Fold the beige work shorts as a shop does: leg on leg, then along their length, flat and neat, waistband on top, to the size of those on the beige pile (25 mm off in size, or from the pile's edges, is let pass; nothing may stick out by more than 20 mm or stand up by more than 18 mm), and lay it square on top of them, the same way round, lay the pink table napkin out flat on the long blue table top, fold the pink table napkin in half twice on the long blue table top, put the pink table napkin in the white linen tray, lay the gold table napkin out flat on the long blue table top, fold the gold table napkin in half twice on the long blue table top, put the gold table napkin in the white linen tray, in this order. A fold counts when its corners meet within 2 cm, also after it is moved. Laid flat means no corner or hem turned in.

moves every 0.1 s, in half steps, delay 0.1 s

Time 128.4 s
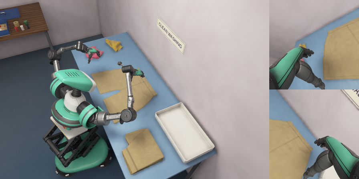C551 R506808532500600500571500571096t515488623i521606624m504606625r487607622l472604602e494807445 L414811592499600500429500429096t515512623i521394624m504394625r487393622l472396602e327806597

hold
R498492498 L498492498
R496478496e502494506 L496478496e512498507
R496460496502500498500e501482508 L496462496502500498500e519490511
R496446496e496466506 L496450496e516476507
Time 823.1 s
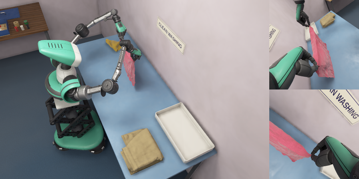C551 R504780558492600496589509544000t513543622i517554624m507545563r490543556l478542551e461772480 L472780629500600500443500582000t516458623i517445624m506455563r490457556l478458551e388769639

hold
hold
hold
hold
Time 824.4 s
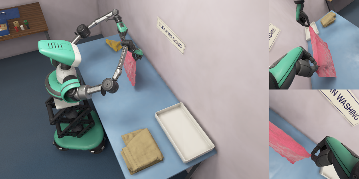C551 R507781560492600496589509546000t513543622i517554624m507545563r490543556l478542551e461772482 L475781630500600500443500582000t516458623i517445624m506455563r490457556l478458551e391769637

R494544496498496502500 L492542497502498500500
R479546489498500502500 L477546491e453520549
R471544488498500502500 L471544490e455520545
R469544486498500504500 L469544486e452518539
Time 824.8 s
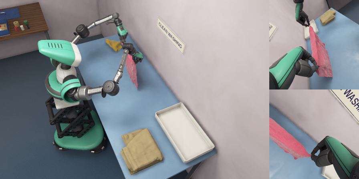C551 R507790559491599495587511548000t513543622i517554624m507545563r490543556l478542551e462776480 L474790630500600501443499582000t516458623i517445624m506455563r490457556l478458551e388773641

R471546486 L469544486e454520535
R471544486498500504500 L469542484
R469540484498500504500 L467540484
R465538482498500504500 L463538482
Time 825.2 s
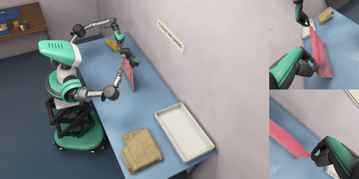C551 R501798557489599494587513548000t513543622i517554624m507545563r490543556l478542551e463781473 L468798627500600501443499582000t516458623i517445624m506455563r490457556l478458551e379777649

R465536482e496510472 L461538482
R465536484498500502500 L463536482
R465538484498500504500 L463536482
R465540484498500504500 L463538482
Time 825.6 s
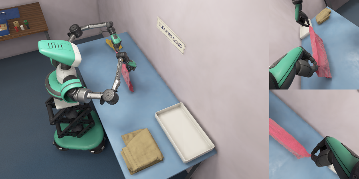C551 R493808553487599492587515548000t513543622i517554624m507545563r490543556l478542551e462784467 L459808623500600501443500582000t516458623i517445624m506455563r490457556l478458551e370781654

R467538482498500504500 L463538484
R465536482498500504500 L463538482
R465536484496500504500 L463538482
R465538484496500504500 L463538482
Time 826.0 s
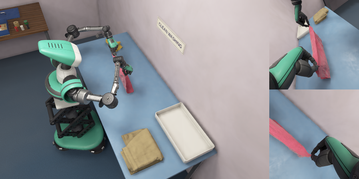C551 R485816549484598491586518547000t513543622i517554624m507545563r490543556l478542551e461787461 L452816619500600501443500582000t516458623i517445624m506455563r490457556l478458551e362785657

R467538484498500504500 L463536484
R467536484498500504500 L463536482e462510506
R467536484498500504500 L463536482
R469534484498500504500 L465534484
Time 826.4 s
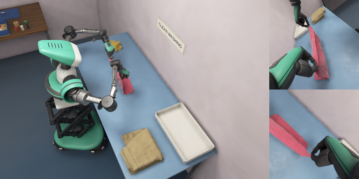C551 R478824546481598490586521547000t513543622i517554624m507545563r490543556l478542551e460791457 L444824615500600500443500582000t516458623i517445624m506455563r490457556l478458551e354788659

R473532486496500504500 L471530486
R481522491 L479522489
R486514495498500502500 L486514493
R492506497 L490508497
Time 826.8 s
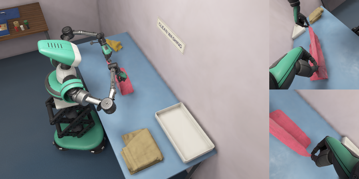C551 R473830544480597488585524547000t513544622i516554624m507545563r490543556l478542551e459793454 L438830613500600500443500582000t516458623i517445624m506455563r490457556l478458551e348791659

hold
hold
hold
hold
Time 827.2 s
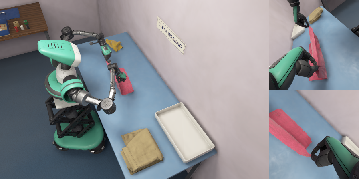C551 R472830543479597488585524547000t513544622i516554624m507545563r490543556l478542551e458793453 L437830613500600500443500582000t516458623i517445624m506455563r490457556l478458551e347791660

R502500500 L502498502
R504500502 L504498502 B498500500
R506500504 L506500502 B497500500
R506498504 L506500504 B495500500
R508498503 L510498505 B494500500
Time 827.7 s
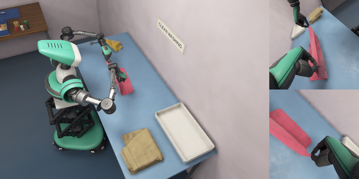C551 R473830544479597488585524547000t513544622i516554624m507545563r490543556l478542551e458793454 L438830613500600500443500582000t516458623i517445624m506455563r490457556l478458551e347791659

R512500505 L512498507 B492500500
R514498507 L514498507 B491500500
R517498509 L518498507 B490500500
R521498509 L521498509 B489500500
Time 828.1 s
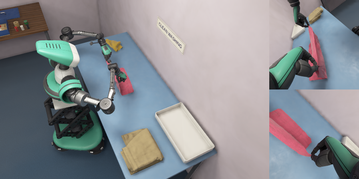C551 R472830543479597488585524547000t513544622i516554624m507545563r490543556l478542551e456793454 L438830613500600500443500582000t516458623i517445624m506455563r490457556l478458551e347791658

R523500511e505496510 L523500511 B488500500
R523500511e505494510 L523500511e520490495 B487500501
R525498510e505496512 L525498510e520492497 B486500501
R527498512 L527496512e522494497 B485500500
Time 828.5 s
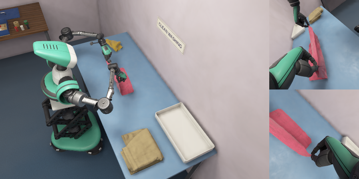C551 R472830544479597488585525547000t513544622i516554624m507545563r490543556l478542551e453793454 L438831613499600500443500582000t516458623i517445624m506455563r490457556l478458551e346790655

R527500512 L527502512 B484500500
R529500514 L529500512 B483500500
R529500514 L529500514 B483500500
R529498514 L529498514 B483500500
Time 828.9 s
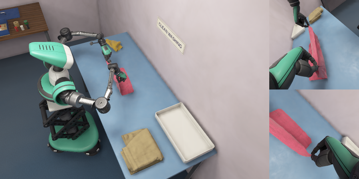C551 R473830544479597488585524547000t513544622i516554624m507545563r490543556l478542551e448792455 L438830613500600500443500582000t516458623i517445624m506455563r490457556l478458551e345790652

R531498512 L531498514 B483500501
R531500514 L531500514 B483500500
R529500514 L531500514 B483500500
R529498514 L531500514 B483499500
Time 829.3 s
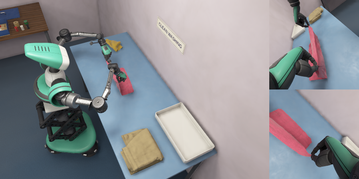C551 R472830544479597488585525547000t513544622i516554624m507545563r490543556l478542551e443793456 L438830613500600500442500582000t516458623i517445624m506455563r490457556l478458551e345790647

R529498514 L529498514 B483499501
R529498512 L529498512 B483500500
R529500512 L527500512e525494490 B484500500
R527498512 L525500514e525494490 B485500500
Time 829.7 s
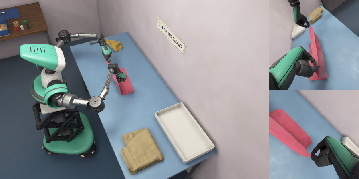C551 R472830543479597488585525547000t513544622i516554624m507545563r490543556l478542551e438793457 L438830613500600500442500582000t516458623i517445624m506455563r490457556l478458551e344790642

R525500512e503494516 L525498512e523494488 B486500501
R525500510 L525500508 B487500500
R521498511 L523500511 B488500500
R519500509 L521502509 B489500500
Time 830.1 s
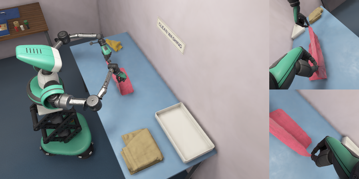C551 R472830544479597488585524547000t513544622i516554624m507545563r490543556l478542551e433792459 L438830613500600500442500582000t516458623i517445624m506455563r490457556l478458551e343789638

R518500507 L519500509 B489500500
R516498507 L514498507 B491500500
R512500505 L512498505 B492500500
R510500505 L510498503 B494500500
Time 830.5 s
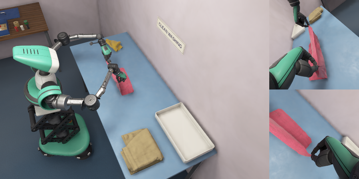C551 R472830543479597488585524547000t513544622i516554624m507545563r490543556l478542551e429792460 L437830613500600500442500582000t516458623i517445624m506455563r490457556l478458551e343789634

R508500503 L508502503500502500500 B495500500
R506498502 L506500504 B497500500
R504500502 L504500502
hold
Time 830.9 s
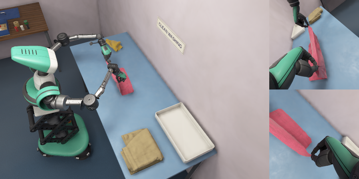C551 R472830543479597488585524547000t513544622i516554624m507545563r490543556l478542551e427792461 L437830613500600500443500582000t516458623i517445624m506455563r490457556l478458551e344789632

R500500500
hold
hold
R494504496 L494504496
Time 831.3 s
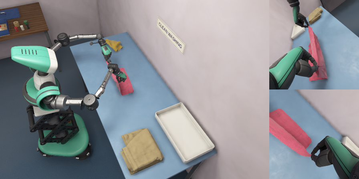C551 R472830543479597488585524547000t513544622i516554624m507545563r490543556l478542551e427792461 L438830613500600500443500582000t516458623i517445624m506455563r490457556l478458551e344789632

R488512495 L486510493
R479520491498500502500 L477520489
R473526488498500504500 L471526488
R469532486498500504500 L465532484
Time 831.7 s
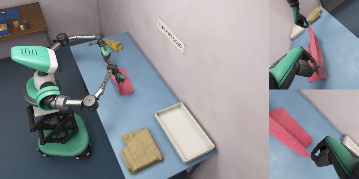C551 R470832542479597487585525547000t513544622i516554624m507545563r490543556l478542551e427793459 L435833611500600500443500582000t516458623i517445624m506455563r490457556l478458551e341790634

R465536484498500504500 L461534482
R463536484498500504500 L459536481
R463538482498500504500 L457536481
R463536482498500504500 L457536481e461504513
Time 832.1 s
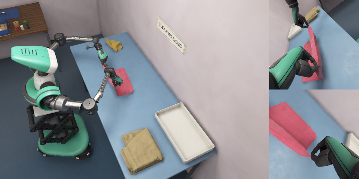C551 R463840539476596486584528546000t513544622i516554624m507545563r490543556l478542551e427796454 L427840608500600500443500582000t516458623i517445624m506455563r490457556l478458551e333793637

R463536482498500506500 L457538481
R465536482498500506500 L457536481
R463538482496500504500 L457538481
R465536482496500504500 L457534481
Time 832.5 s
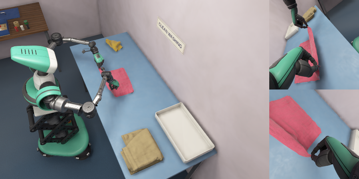C551 R455848535473595485583531546000t513544622i516554624m507545563r490543556l478542551e425799449 L418848604500600500443500582000t516458623i517445624m506455563r490457556l478458551e325795640

R463534484496500506500 L457534479
R463534482 L457534479
R463534482498500504500e495506482 L457534479
R465536482496500506500e495504484 L457534481
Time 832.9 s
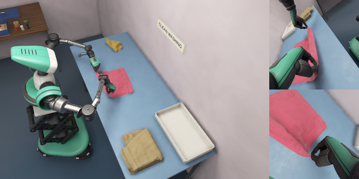C551 R447855532470594483582534545000t513544622i516554624m507545563r490543556l478542551e424802445 L409855599500600500443500582000t516458623i517445624m506455563r490457556l478458551e317798641

R465536484496500506500 L457536481
R463534484496500506500 L459534481
R463536482496500506500 L457536481500498500500
R469532484498500504500 L461532482
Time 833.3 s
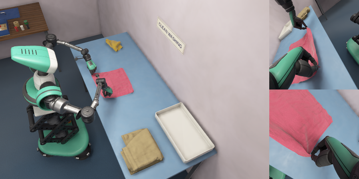C551 R439863528466592481581539545000t513544622i516554624m507545563r490543556l478542551e423804442 L400863595500600500443500582000t516458623i517445624m506455563r490457556l478458551e310800642

R473528486498500504500 L467528484500498500500
R479522489498500504500 L475522488
R484516493 L483514491
L492506497
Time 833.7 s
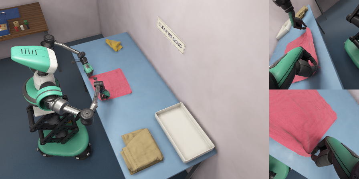C551 R433869525463591480579542544000t513544622i516554624m507545563r490543556l478542551e422806439 L393869592500600500442500581000t516458623i517445624m506455563r490457556l478458551e305802642

hold
hold
L500500500
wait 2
R498500498t505525488i505474486 L498502500t503473487i505527486
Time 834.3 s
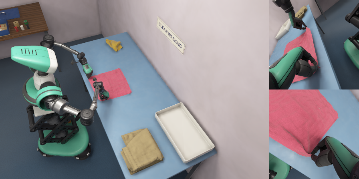C551 R432870525463591480579542544000t513544622i516554624m507545563r490543556l478542551e422807439 L392870592500600500442500581000t516458623i517445624m506455563r490457556l478458551e304802642

R496502496t505521491i505477489 L496504502t502477489i504523488
R494506494t504514495i503484493m500500502r500499502l500499501 L492506505t502484493i503517492m500500502r500501502l500501501
R492506495t503501500i501495498m500499503r500499504l501499503 L492506507500498500500t500497498i500506498m500501507r500501504l501502505
R487504491498500500500t502487502i499509500m499499509r501497507l501498507 L491506509t499511501i498492501m500501507r500502508l501501506
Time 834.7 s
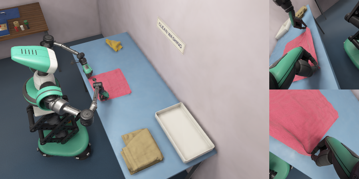C551 R431871524463591480579542544000t514544622i517555625m507545564r490542557l478541551e421807438 L391871592500600500442500581000t516459623i517445624m506455564r490458557l478459551e303802642

R485500489t501491502i498504501m499500506r500498508l501499505 L491502509t499508501i499495501m500501508l501502507
R483498489t501486502i497510501m500501505r500499505l500499502 L491500509t499514501i498488501r500501505
R483496491t500494501i499504501m500500502r500500502l500500502 L493496508t500505501i500496501m500501504
R488494493504500496500t500492500i499508500m500500502r500500501 L494494506500494500500t500507500i499493500m500500502r500500502l500500501
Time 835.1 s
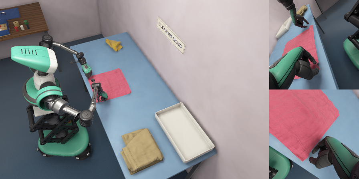C551 R428871522463591479579542544008t515531625i515562626m506545571r490540565l478540557e421807437 L389872594500600500441500581008t515470624i515437625m506456573r490460565l479461559e301802641

R493492492505500492500t500494500i500506500 L498492504500486500500t500505500i500495500r500500501
R496488494507500488500m500499501l500500501 L500488502500482500500
R496484496507500488500t500498500m500499501 L500482502500480500500
R498482496507500488500 L498480502500482500500
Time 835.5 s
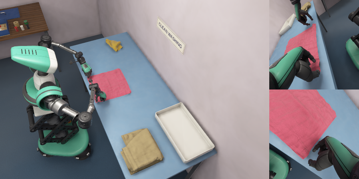C551 R427869521468593482582536545017t515525625i515568626m506544573r490540566l478540559e419807433 L389870595500600500435500576016t515475624i515432625m506456575r490460566l479461559e298802641

R498480496505500490500m500500501l501500501 L498480500500484500500
R498480496505500490500 L500480500500486500500
R498482496505500490500 L500480500500486500500
R500482496505500492500 L500480500500488500500
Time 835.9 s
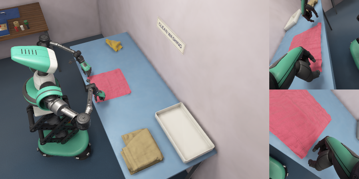C551 R427865521477597487584526547017t515525625i515569626m506544574r490540566l479539560e417806430 L389865595500600500425500566017t514476624i515431625m506456575r490460566l479461559e295801641

R500480498503500492500 L500480500500488500500
R500482498503500492500 L500482500500488500500
R500486498504500494500 L498486500500490500500
R500490498504500496500 L500490500500494500500
